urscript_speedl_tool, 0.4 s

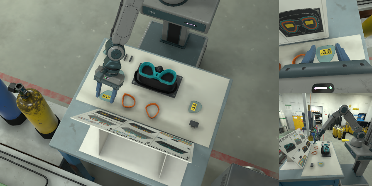R -152 1241 573, -23 84 -49, -91 0 42, 55. Camera 1288, -1 90 43, 100 1 0

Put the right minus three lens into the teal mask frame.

speedl(in_tool([-0.058, -0.156, -0.190, -0.01, 0.27, 0.02]), a=5)
rq_move(135)
